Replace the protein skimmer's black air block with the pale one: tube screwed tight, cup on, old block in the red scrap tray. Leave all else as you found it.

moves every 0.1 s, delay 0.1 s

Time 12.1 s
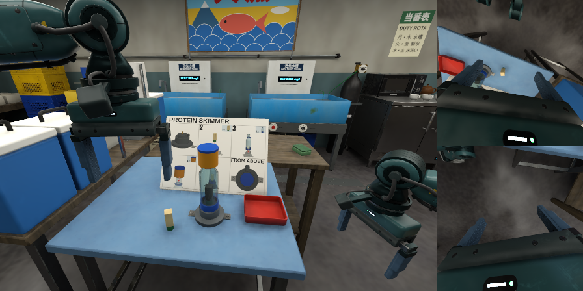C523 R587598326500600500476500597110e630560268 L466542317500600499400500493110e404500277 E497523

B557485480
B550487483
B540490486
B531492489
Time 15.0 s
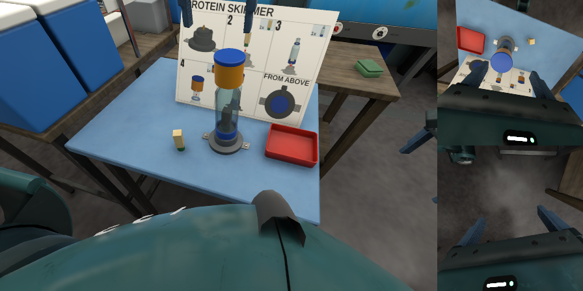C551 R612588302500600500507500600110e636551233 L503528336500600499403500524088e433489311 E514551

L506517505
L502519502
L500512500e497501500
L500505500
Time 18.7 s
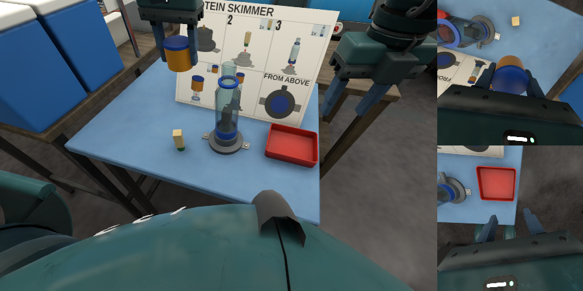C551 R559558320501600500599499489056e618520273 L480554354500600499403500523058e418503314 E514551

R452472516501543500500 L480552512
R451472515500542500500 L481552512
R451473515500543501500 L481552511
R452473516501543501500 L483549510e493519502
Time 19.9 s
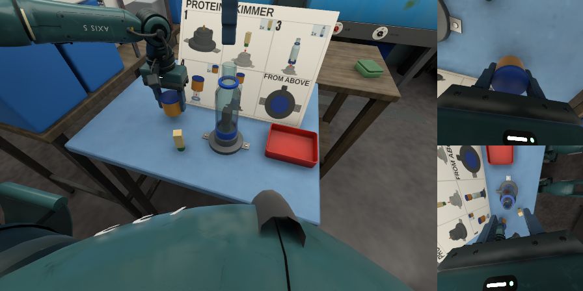C551 R508532337500600500488500401056e563493289 L468591362500600499403500523058e410520317 E514551

R500513500
R501505500
hold
hold
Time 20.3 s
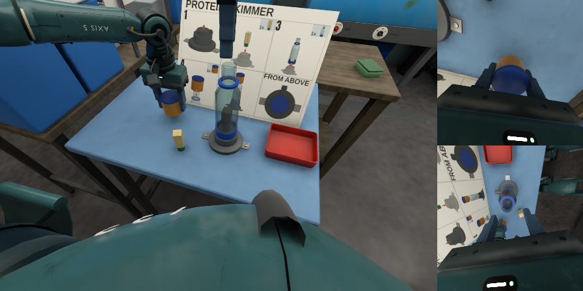C551 R508537337500600499488499401056e564495290 L468591362500600499403501523058e410520317 E514551

R501507503501504500500 L500505500
R503515504501508500500 L500511500
R504525505500508500500 L500516500
R503531504500507500500 L500518500
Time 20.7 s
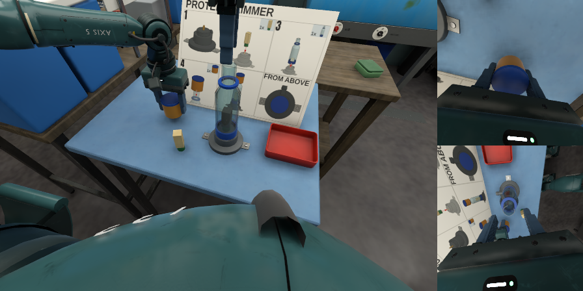C551 R509543338500600500480500402056e566497291 L468595362500600499403500523058e410521317 E514551

R501530502 L500514500
R500522501 L499510499
R501512500
L500502500
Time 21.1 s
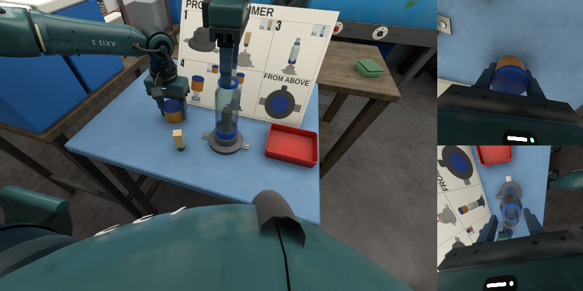C551 R509552339500600500476500403056e568500293 L468599362500600499403500523058e411523318 E514551

hold
R499500500500500500461
hold
hold
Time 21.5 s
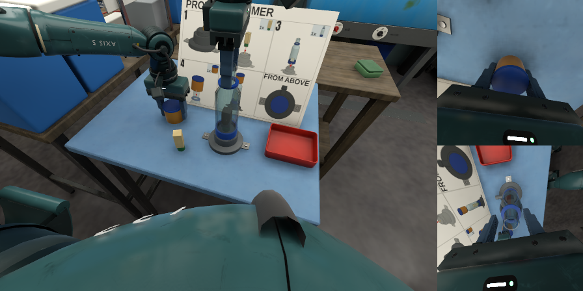C551 R509553339500600500476500403051e568501293 L468599362500600499403500523058e411523318 E514551

hold
hold
hold
hold
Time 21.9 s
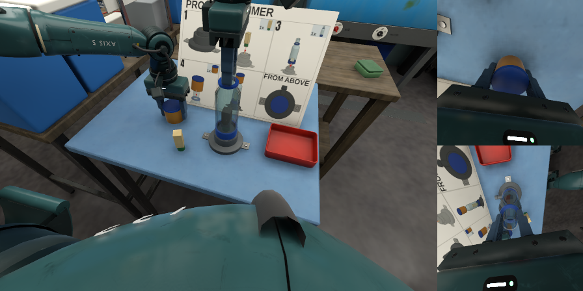C551 R509552338500600500477500403029e568501293 L468599362500600499403500523058e411523318 E514551

hold
L500500500
hold
hold
hold
L500500501500500500518
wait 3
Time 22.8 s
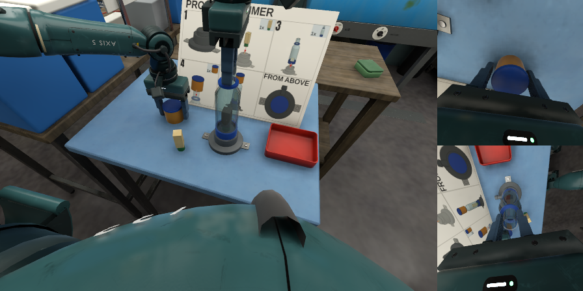C551 R509552338500600500477500403029e568501293 L468599362500600499403500523073e411523318 E514551

L500501500
hold
R501500502500492500500 L500497500
R501500502500471500500 L500489499
R500499502500451500500 L500478499
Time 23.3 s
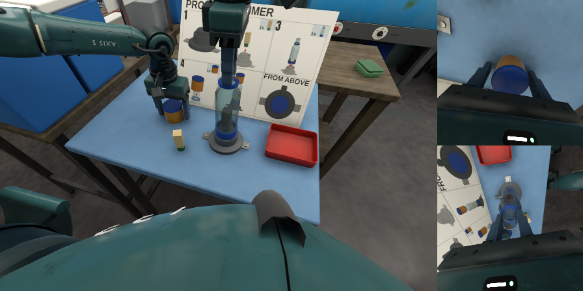C551 R509552338500600500480500402029e568501293 L468599362500600499403500523076e411523318 E514551

R500499502500442500500 L500464500
R501499502500442500500 L502461506500501501474
R501499501500442500500 L507472517500504501500
R501499502500441500500 L511486524499505500500
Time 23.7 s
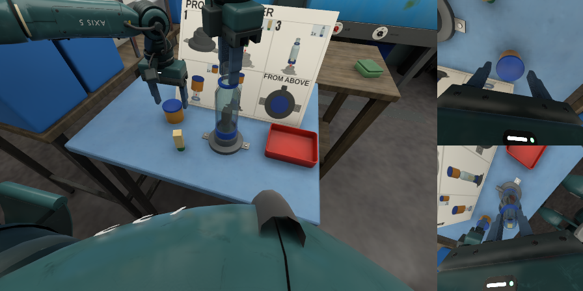C551 R509552338500600500551500414029e569504295 L468586362500600500403500524075e410519317 E514551

R501499501500442500500 L511497524500505500500
R501499501500443500500 L508500519500504500500
R501499501500442500500 L504501510
R501499501500443500500 L501500503
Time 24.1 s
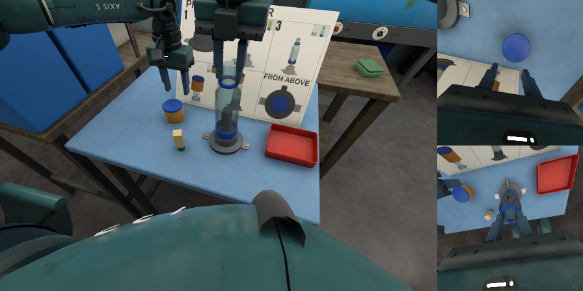C551 R509552338500600500598500481029e570508296 L472583371500600499405500530050e418519321 E514551

R501499501500442500500
R501499501500442500500
R502499501500443500500
R502499501500442500500
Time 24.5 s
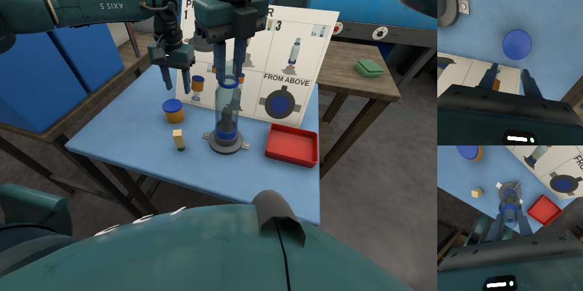C551 R509552338500600500580500559029e570511297 L472583372500600499405500531050e419519321 E514551

R502499502500442500500
R502499502500442500500
R502499502500443500500
R502499502500442500500e501495498
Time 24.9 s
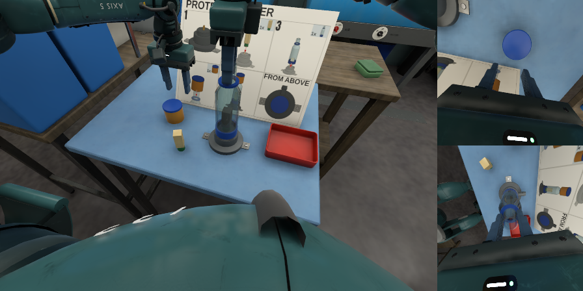C551 R509552338500600500511500599029e570513298 L472583372500600499405500531050e419519321 E514551

R502499502500443500500
R502499502500442500500
R502499502500442500500
R502499502500442500500e500500500
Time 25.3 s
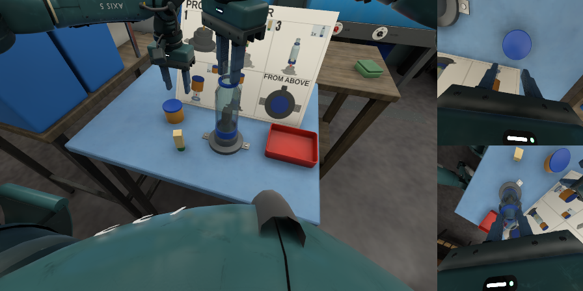C551 R509552338500600500434500575029e570513298 L472583372500600499405500531050e419519321 E514551

R502499502500443500500e500493498
R502499502500442500500
R502499502500443500500
R502499502500443500500
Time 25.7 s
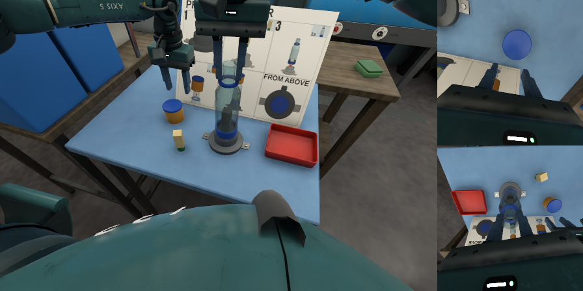C551 R509552338500600500400500501029e570513298 L472583372500600499405500531050e419519321 E514551

R501499502500443500500
R501499502500451500500
R501499502500472500500
R501499502500491500500
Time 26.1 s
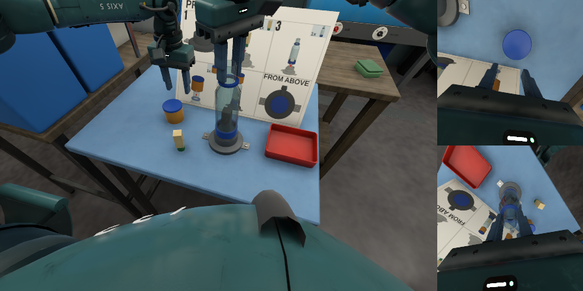C551 R509552338500600500428500430029e569515299 L472583372500600499405500531050e419519321 E514551

hold
hold
R500500500500500500500
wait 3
R500500501500500500511
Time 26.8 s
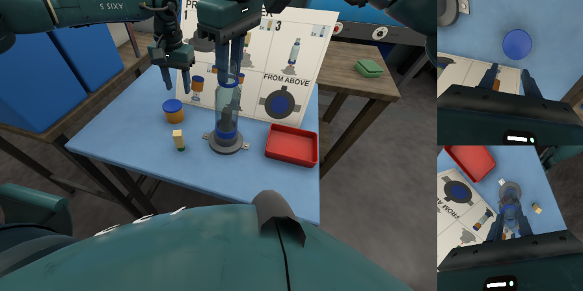C551 R509552338500600500435500424029e569515299 L472583372500600499405500531050e419519321 E514551

hold
hold
hold
R500500499500505500500
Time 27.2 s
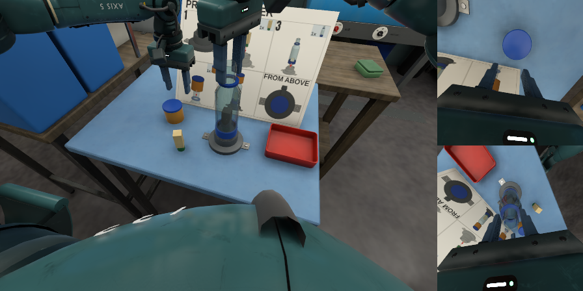C551 R509552338500600500435500424040e569515299 L472583372500600499405500531050e419519321 E514551

R501500500500524500500
R501499502500542500500
R501499502500551500500
R500499500500552500500
